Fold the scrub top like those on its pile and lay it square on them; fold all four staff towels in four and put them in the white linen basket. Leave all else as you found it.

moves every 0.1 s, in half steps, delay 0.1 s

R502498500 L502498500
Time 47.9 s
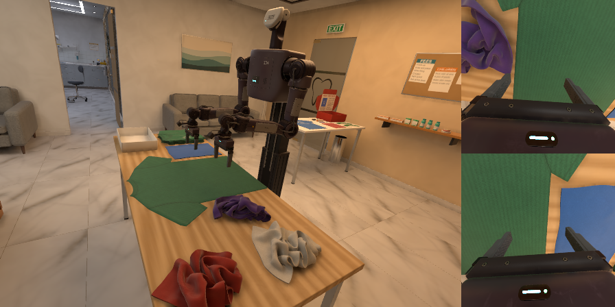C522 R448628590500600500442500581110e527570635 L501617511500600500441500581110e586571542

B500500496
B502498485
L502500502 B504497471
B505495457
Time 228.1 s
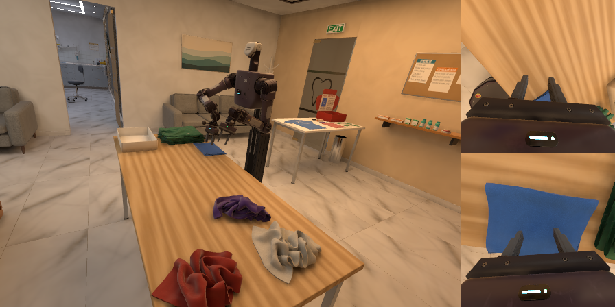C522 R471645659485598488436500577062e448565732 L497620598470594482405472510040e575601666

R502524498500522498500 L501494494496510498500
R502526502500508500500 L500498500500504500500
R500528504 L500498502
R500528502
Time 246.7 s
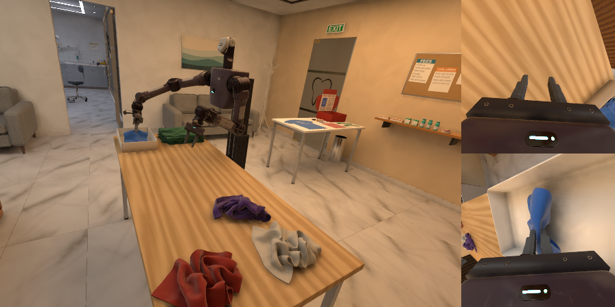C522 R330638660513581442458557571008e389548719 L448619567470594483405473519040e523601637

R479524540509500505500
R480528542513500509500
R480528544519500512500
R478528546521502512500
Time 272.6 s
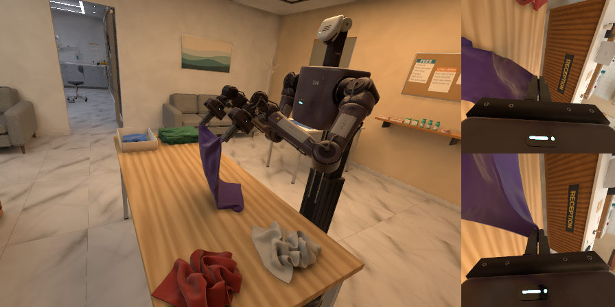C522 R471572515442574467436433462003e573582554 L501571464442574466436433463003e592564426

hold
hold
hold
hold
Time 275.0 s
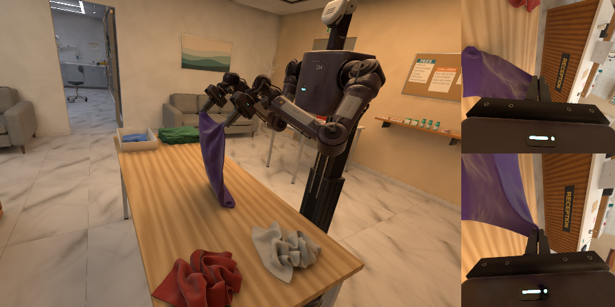C522 R471556515442574466436433462003e573566554 L501556463442574466436433463003e592548426

hold
L502498502
hold
hold
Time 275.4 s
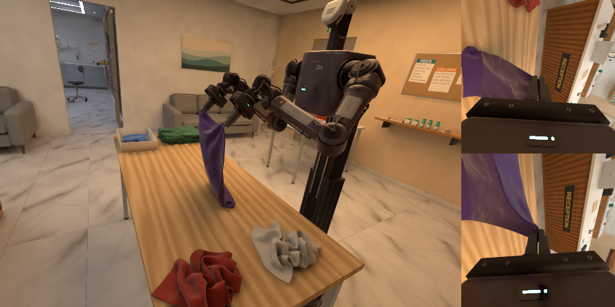C522 R470556515442574466436433462003e573566554 L501556463442574466436433463003e592548426

hold
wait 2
Re499500506
hold
hold
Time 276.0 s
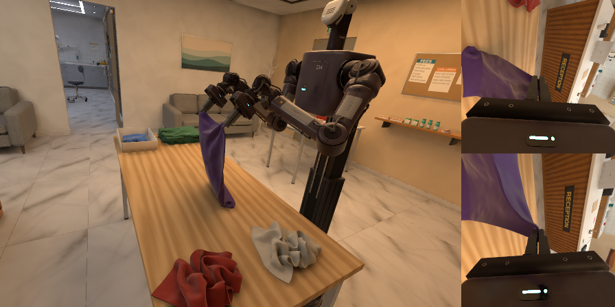C522 R470556515442574466436433462003e574567555 L501555463442574466436433463003e592548426

Re491500509
hold
R504498502 L502496502
R505480514498500504500 L507480507498500504500
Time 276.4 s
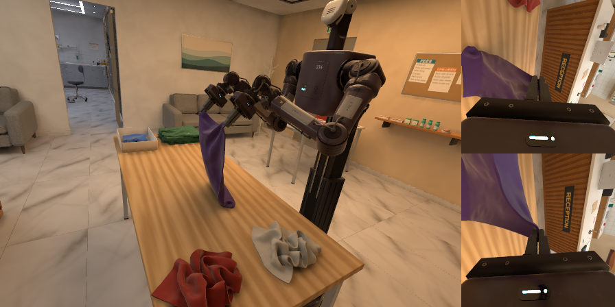C522 R471556515442574466436433462003e573567556 L501556463442574466436433463003e592548426

R508458525495500509500e495498492 L512458517495500509500
R511446531495500510500e495496490 L516446523495498510500
R511446533495500510500e495496488 L516446525495498510500
R509446535495500509500e493494489 L516448525495500510500
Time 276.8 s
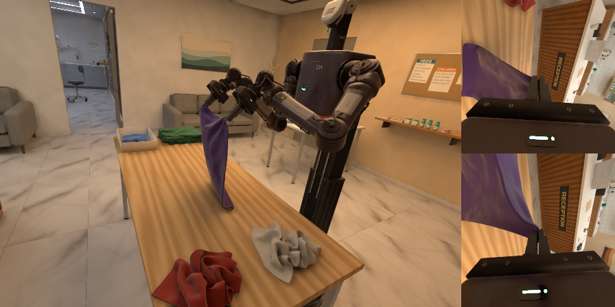C522 R472547520438570464440428464003e573566555 L503547467438570464440428464003e586540422

R509446533495500509500e487494491 L514446523493500511500
R509446531495500510500e482494496 L514446523495500510500
R509448531493500511500e482494496 L516448523495500510500
R508464521e488494495 L512464517
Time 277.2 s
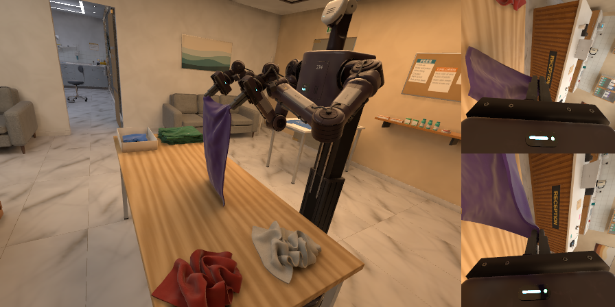C522 R473537526434565461444424467003e571566554 L506537471434564461445423467003e582534421

Re494498497 L507486507498500502500
R502498502500500502500
hold
L502498498
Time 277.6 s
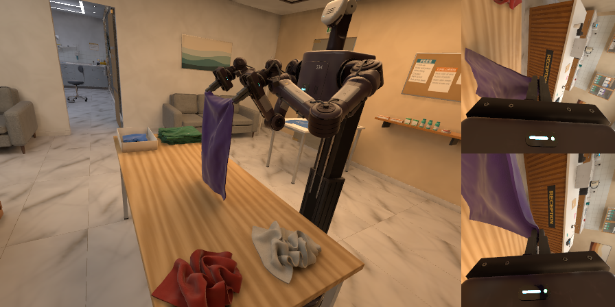C522 R474533529432562460447421469003e570565553 L507533473432562460447421469003e579531421

hold
hold
hold
L504498502
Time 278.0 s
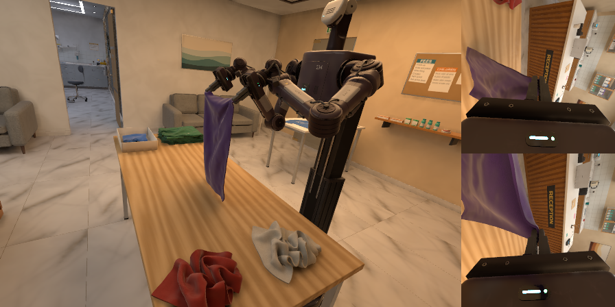C522 R474533529432562460447421469003e570565553 L507533473432562460447421468003e580532421

hold
L502498502
hold
hold
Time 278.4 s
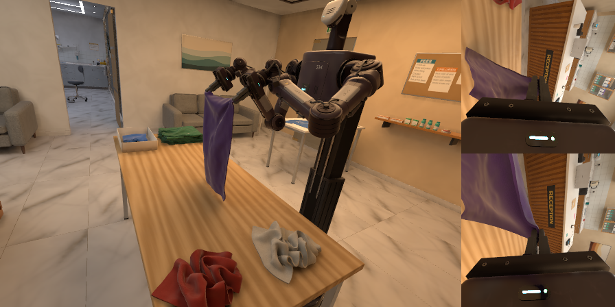C522 R474533529432562460447421469003e570565553 L507533473432562460447421468003e579531421

hold
hold
hold
hold
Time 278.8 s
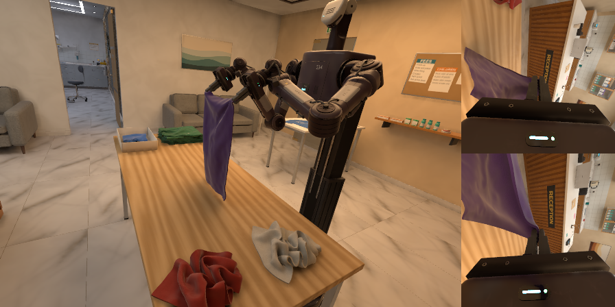C522 R474533529432562460447421469003e570565553 L507533473432562460447421468003e579531421

hold
hold
hold
hold
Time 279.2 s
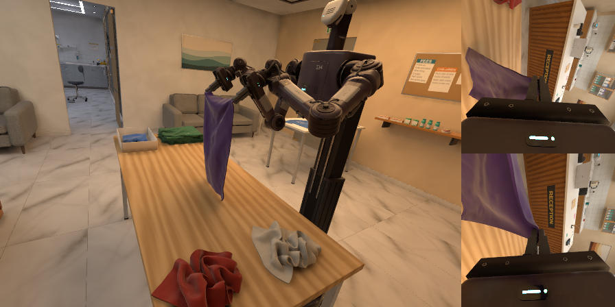C522 R474533529432562460447421469003e570565553 L507533473432562460447421468003e579531421

hold
hold
hold
hold
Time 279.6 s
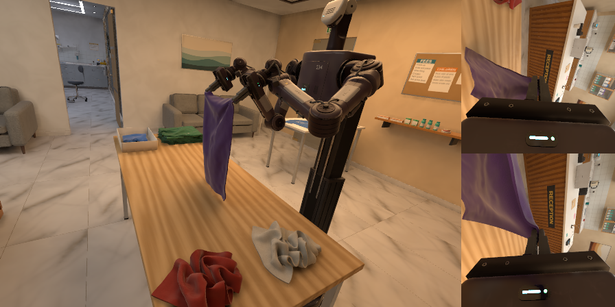C522 R474533529432562460447421469003e570565553 L507533473432562460447421468003e579531421

hold
hold
hold
hold
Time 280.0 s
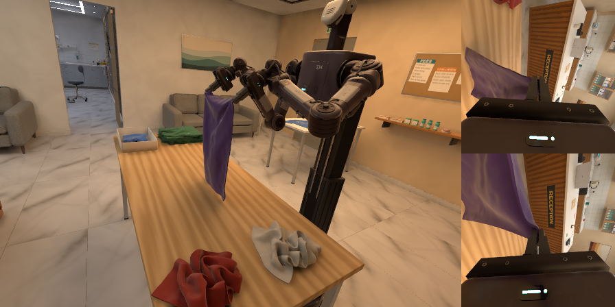C522 R474533529432562460447421469003e570565553 L507533473432562460447421468003e579531421

hold
hold
hold
hold
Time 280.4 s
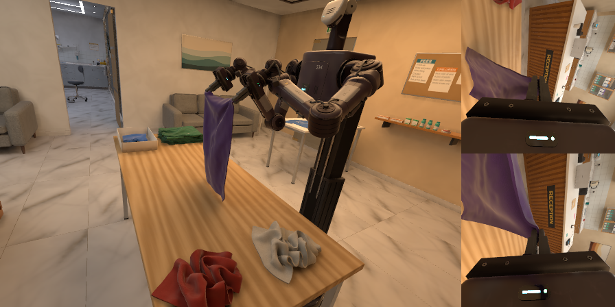C522 R474533529432562460447421469003e570565553 L507533473432562460447421468003e579531421

hold
hold
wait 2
R539496486500508502500 L516498474498506502500
R572496474500514502500 L530500451500514502500
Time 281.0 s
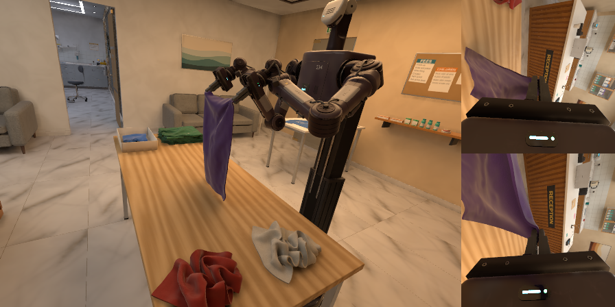C522 R474533529432562460447421469003e570565553 L507533473432562460447421468003e579531421

R576498469500516500500 L533500447500518500500
R561498468498516500500 L524500456500518500500
R538502475498516500500 L509504467500516502500
R515510485498514500500 L496508476498514500500
